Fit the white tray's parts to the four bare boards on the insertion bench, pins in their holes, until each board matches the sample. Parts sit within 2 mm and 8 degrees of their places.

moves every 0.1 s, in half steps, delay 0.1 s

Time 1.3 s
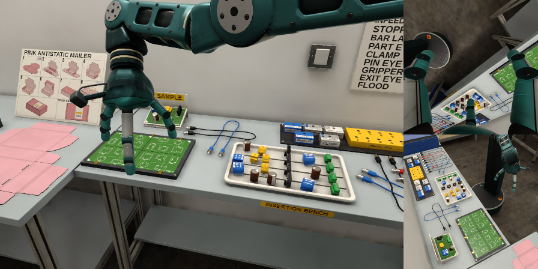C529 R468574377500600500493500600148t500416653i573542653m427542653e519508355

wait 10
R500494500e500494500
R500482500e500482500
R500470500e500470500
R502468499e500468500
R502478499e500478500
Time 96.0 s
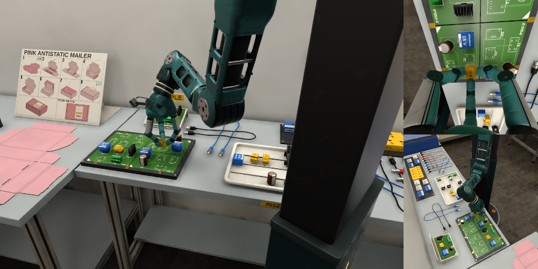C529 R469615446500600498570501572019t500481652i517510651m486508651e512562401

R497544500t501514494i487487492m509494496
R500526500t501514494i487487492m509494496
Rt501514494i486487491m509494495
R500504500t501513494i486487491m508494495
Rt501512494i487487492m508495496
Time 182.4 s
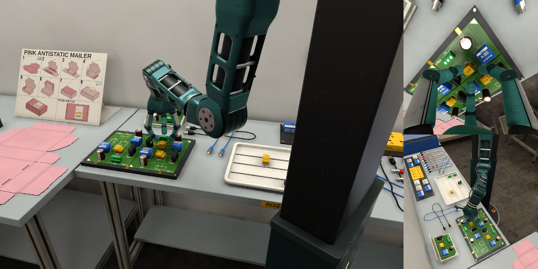C529 R469615460499600501499501400034t500475652i522513653m478513653e512564392

R498502501509584513500
R498500501510586518500
R497500503510586521500
R497500503508586525500
R497500503508586528500
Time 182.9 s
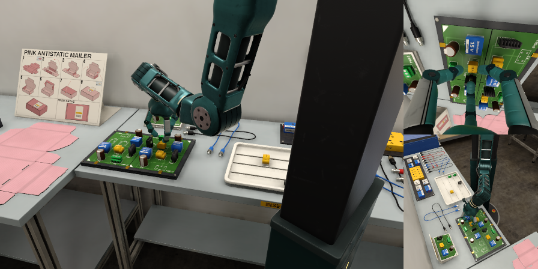C529 R468615461488598514431502428034t500475652i522513653m478513653e509564393

R497500503506584532500
R497498503504582533500
R497494503501582536500
R497492503500580540500
R497492503498580541500
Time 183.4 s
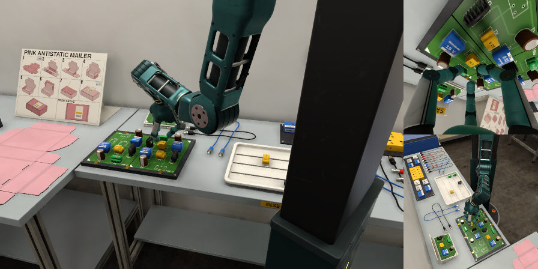C529 R467614461477592531403478493034t500475652i522513653m478513653e508563394

R498494501494578542500
R498494501489576543500
R498496501487576543500
R498496501482574541500
R498498501475574539500
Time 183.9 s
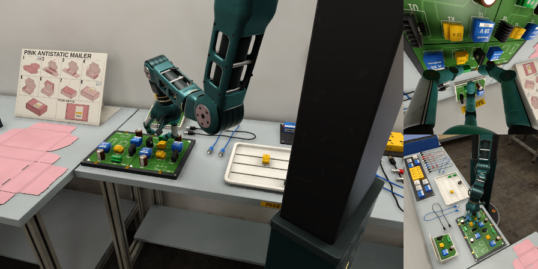C529 R466612462470585544435448555034t500475652i522513653m478513653e511564395

R500500503471574537500
R500502503468574533500
R500504500465574527500
R499506498463576524500
R499506498460578521500
